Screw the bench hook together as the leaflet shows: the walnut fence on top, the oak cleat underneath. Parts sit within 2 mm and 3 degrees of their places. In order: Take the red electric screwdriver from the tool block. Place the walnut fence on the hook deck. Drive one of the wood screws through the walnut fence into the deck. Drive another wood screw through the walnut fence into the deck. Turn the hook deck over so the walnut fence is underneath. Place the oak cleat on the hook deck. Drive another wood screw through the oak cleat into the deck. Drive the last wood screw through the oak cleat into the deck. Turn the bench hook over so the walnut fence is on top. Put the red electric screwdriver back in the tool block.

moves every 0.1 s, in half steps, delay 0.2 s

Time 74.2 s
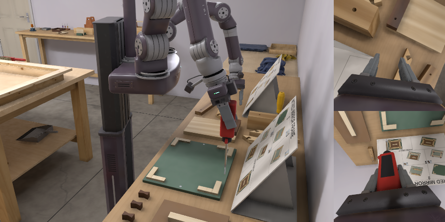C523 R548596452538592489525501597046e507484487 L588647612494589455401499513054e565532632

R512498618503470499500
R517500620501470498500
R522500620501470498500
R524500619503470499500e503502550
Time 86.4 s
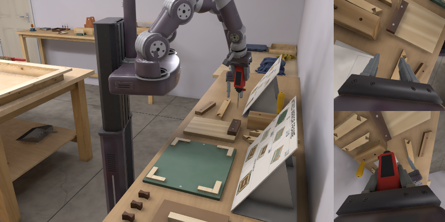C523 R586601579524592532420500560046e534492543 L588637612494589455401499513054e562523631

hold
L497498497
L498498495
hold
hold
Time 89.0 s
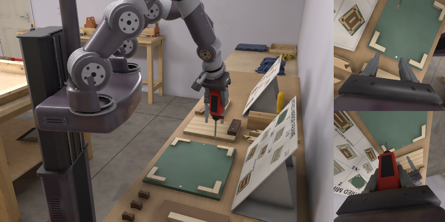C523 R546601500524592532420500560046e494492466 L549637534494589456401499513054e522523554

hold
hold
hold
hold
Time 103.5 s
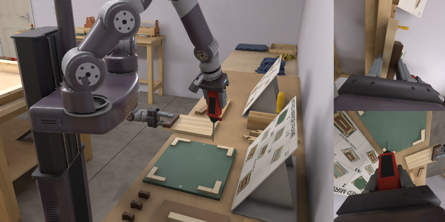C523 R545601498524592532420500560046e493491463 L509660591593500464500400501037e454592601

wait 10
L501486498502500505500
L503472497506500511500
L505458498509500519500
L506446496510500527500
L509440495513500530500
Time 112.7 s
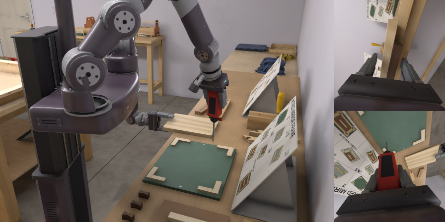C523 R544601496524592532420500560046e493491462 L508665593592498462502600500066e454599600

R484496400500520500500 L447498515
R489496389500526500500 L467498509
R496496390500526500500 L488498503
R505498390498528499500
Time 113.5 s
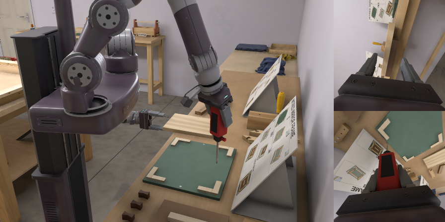C523 R543600455533592523443500582046e491486441 L498665596592498462502600500066e446600598

R535510395498528499500
R544514399498530499500
R551518404500530500500
R559522410500528500500
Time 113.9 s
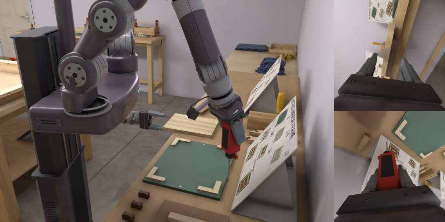C523 R550603433537592516461500592046e495490431 L498665596592498462502600500066e446601598

R565524416498528499500
R573528423498526499500
R575528433498520499500
R563524450500512500500
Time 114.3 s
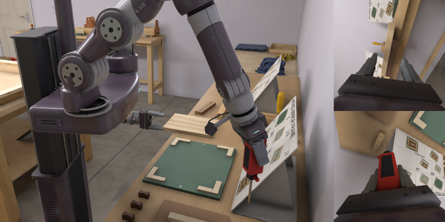C523 R562608417539592509478500598046e501497425 L498665596592498462502600500066e446600598

R546516466
R525506483
R507498494
R498496499
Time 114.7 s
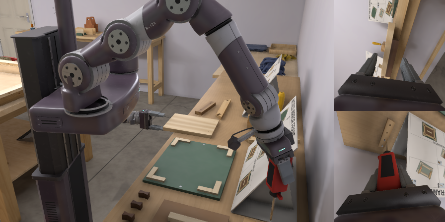C523 R574614408539592506485500599046e508507419 L498665596592498462502600500066e446600598

hold
hold
hold
hold
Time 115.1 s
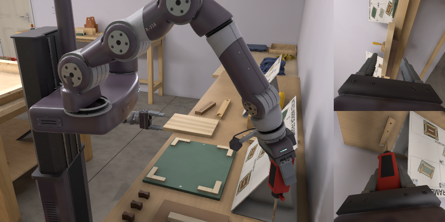C523 R574614408539592506485500599046e509508419 L498665596592498462502600500066e446600598

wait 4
R498496499
hold
L497498501
hold
hold
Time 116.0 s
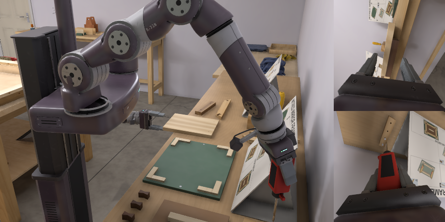C523 R575614408539592506485500599046e509508419 L498665596592498462502600500066e446601598

R492506494
R489514491
R491516491
R495512496
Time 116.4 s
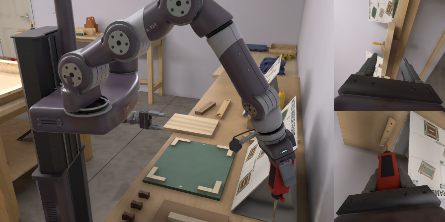C523 R574615407539592506485500599046e509509419 L498665597592498462502600500066e446601598

R496510498
R498508499
R498508499
R498508499500500500500 L499498497
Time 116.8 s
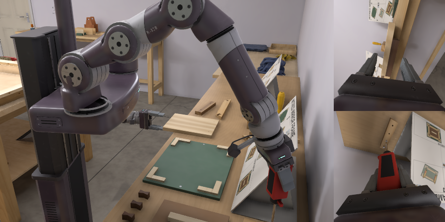C523 R573618407539592506485500599046e510511418 L498665597592498462502600500066e446601598

hold
hold
hold
hold
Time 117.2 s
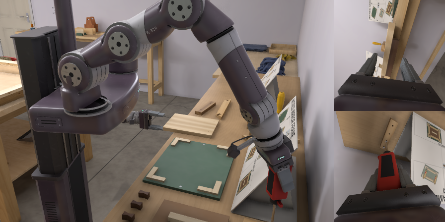C523 R573618407539592506485500599046e510511418 L497665597592498462502600500066e446600598

hold
hold
R498498499
R498488499
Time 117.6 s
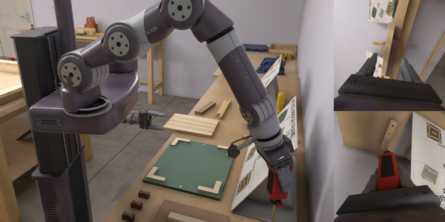C523 R573618407540592506485501599046e510511418 L497665597592498462502600500066e446600598

R499474497
R498462499
R496456498
R496456498
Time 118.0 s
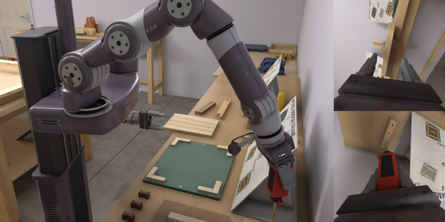C523 R574614407539592506485500599046e508508418 L498665596592498462502600500066e446600598

R496460498
R498468499
R498482499
hold
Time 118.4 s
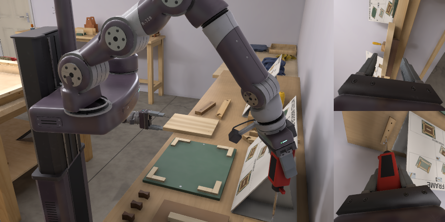C523 R573607407539592506485500599046e506504419 L498665596592498462502600500066e446600598

hold
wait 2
R488482501 L472498513500488500500
R476468504 L445498528500476500500
R464450507 L432498533500472500500
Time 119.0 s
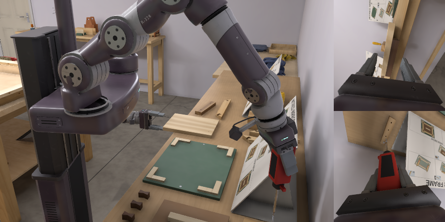C523 R573606407539592506485500599046e505503420 L498665596592498462502600500066e446600598

R454440510 L436498528501474498500
R451436511 L461498517500484500500
R456440510
R465450508 L499500502500500500500
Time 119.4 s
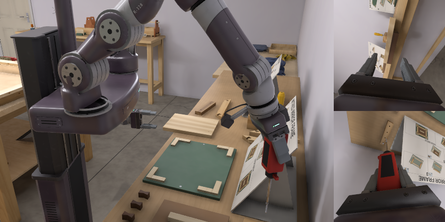C523 R567597409540592505485501599046e498495422 L485665603598498480502600500066e435600595

R475464506 L500500500
R486480502
hold
hold
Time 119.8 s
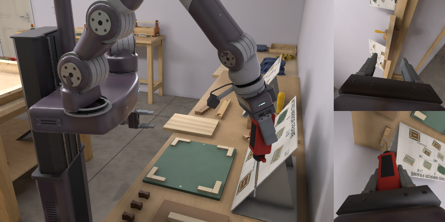C523 R559586411540592505485501599046e488486425 L484665604598498482502600500066e433601594

hold
hold
hold
R499498497
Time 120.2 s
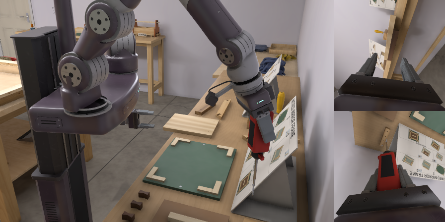C523 R559586411539592506485500599046e488486425 L484665604598498482502600500066e433601594

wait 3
B500502499
B500507498
B501515496
B502523494
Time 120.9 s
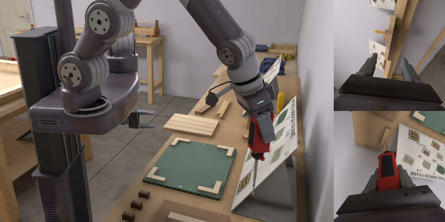C523 R559586411539592506485500599046e488486425 L484665604598498482502600500066e434601595

B502530491
B503537489
B503544487
B504551485
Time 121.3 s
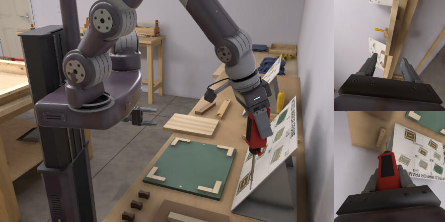C523 R559586420540592505488500599046e489486437 L489665615598498479502600500066e439601608

B504555484
B505560483
B505563482
B505565481
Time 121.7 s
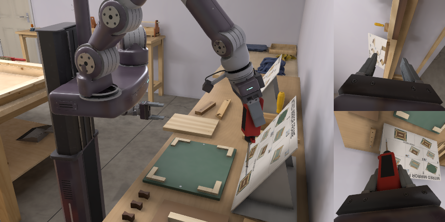C523 R560586435540592503492500600046e490486452 L498664633597498475502600500066e446601624

B506568480
B506570480
B506569480
R500498500 B505568480
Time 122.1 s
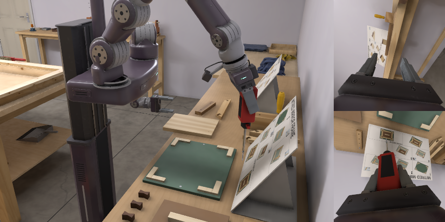C523 R563586456540592501498500600046e494486476 L513665657595498470502600500066e460601651

B505567480
B505565481
B505561483
B505557484
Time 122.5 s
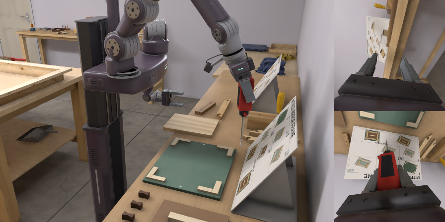C523 R567586480540592498504500600046e500486507 L530665684593498463502600500066e479601684

B504550485
B503545487
B503539489
B503532491
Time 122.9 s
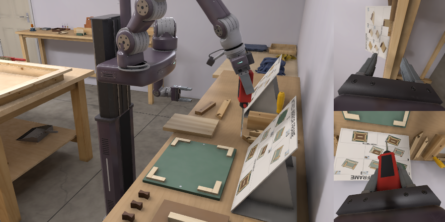C523 R571586495540592496508501600046e504486523 L542665700591498460502600499066e490601700

B502524493
B501517495
B500509497
hold
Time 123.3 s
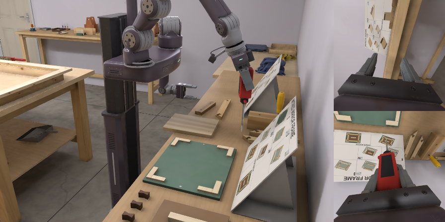C523 R574586504539592495511501599046e508486535 L550665710590498457502600499066e498600712

hold
hold
hold
hold
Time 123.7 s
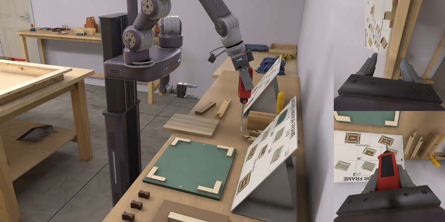C523 R573586504540592495511500599046e509486536 L551664710590498457502600500066e500600714

hold
L498498499
hold
hold
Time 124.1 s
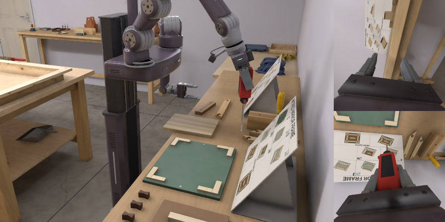C523 R574586505540592495511500599046e509486537 L551665710590498457502600500066e500601714

hold
L494496499507498510488
L490490498513496519500
L482484496522492528500
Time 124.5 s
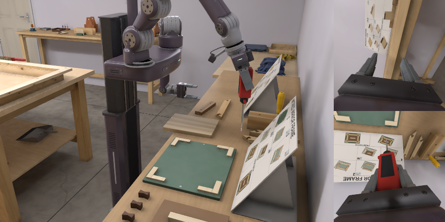C523 R574586504540592495511500599046e509486537 L550665710591502458499600501066e499598716

L477480494527490537500
L473476492530492540500
L471476491531492543500
L472476494531492543500
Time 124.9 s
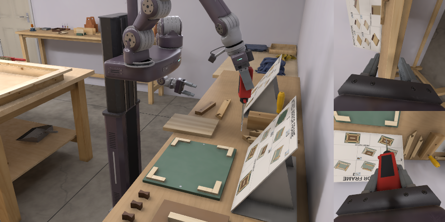C523 R573586505540592495511500599046e509486537 L547661709590526466478596516054e495581724

L472474494531492543500
L469474495529492542500
L468474494529492542500
L468474494529492542500
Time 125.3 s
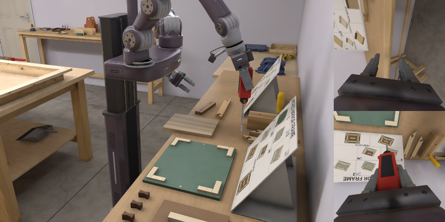C523 R573586504540592495511500599046e509486537 L541656708579559482449579534054e493557727

L469472495529490542500
L469470497529490542500
L469472497530492540500
L473478496524494533500
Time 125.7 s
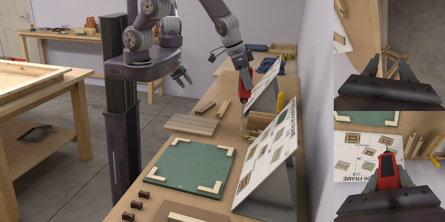C523 R573586504540592495511500599046e509486537 L535651707557582502426551544054e498538723

L479482497517494525500
L488490501509496513500
hold
hold
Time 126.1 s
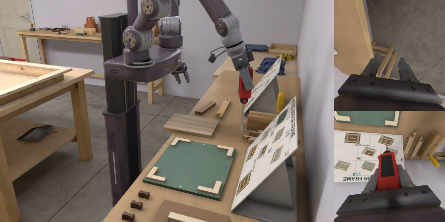C523 R574586504540592495511500599046e509486537 L529646706537591519415525547054e508528716

hold
hold
L498498499
L498498499499500502500
L500502500497502505500
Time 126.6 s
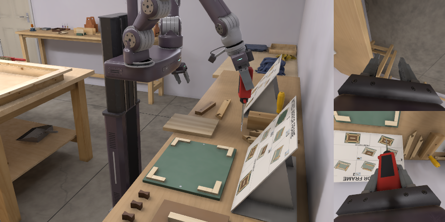C523 R573586504540592495511500599046e509486537 L529647706537591519415525547054e508528716

L503506499492504512500
L506508496488506521500
L514506493486508526500
L525500489483508532500
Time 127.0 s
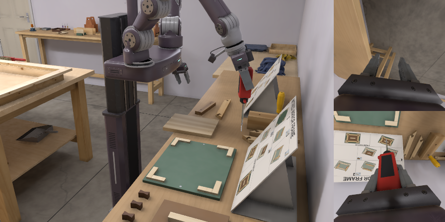C523 R573586504540592495511500599046e509486537 L530648706532594514415521548054e512527716

L537492482481508535500
L549482470480504535500
L559472452480502533500
L566464438480502528500
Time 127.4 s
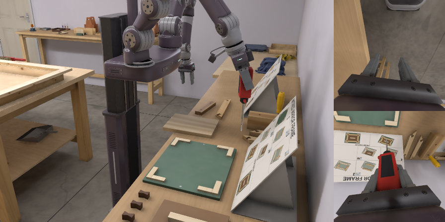C523 R574586504540592495511500599046e509486537 L537647702505600499414505551054e537520708

L565460426482500525500e575470422
L555460424484500521500e558474427
L543464430484500515500e539478439
L532472444487500509500e525484456
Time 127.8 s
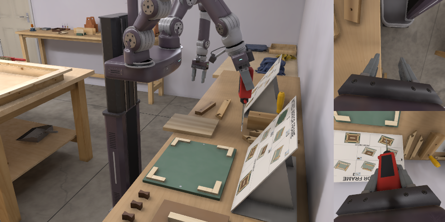C523 R574586504539592495511500599046e509486537 L550640689486598489414494551054e552514694

L516484465491500505500
hold
L500498500
L497498501498500499500
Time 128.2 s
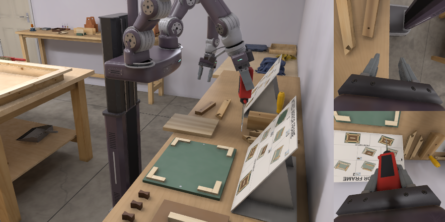C523 R574586504540592495511500599046e508486537 L556635679480596482415492552054e558511684

L497498501
L499500497498500499500
L502508481492500503500
L505518460484502506500
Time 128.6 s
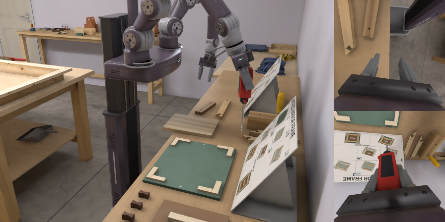C523 R574586504540592495511500599046e508486537 L556635679480596481415492552054e558511684

L512528435473502510500
L519536416466502513500
L519538407462502516500
L518538409462502516500
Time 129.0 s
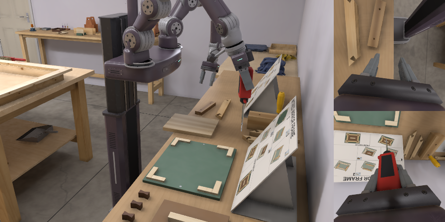C523 R574586504540592495511500599046e508486537 L559640666472590465416495554054e565520682

L515530425469502510500
L510520445475502506500
L504508471
L500502491
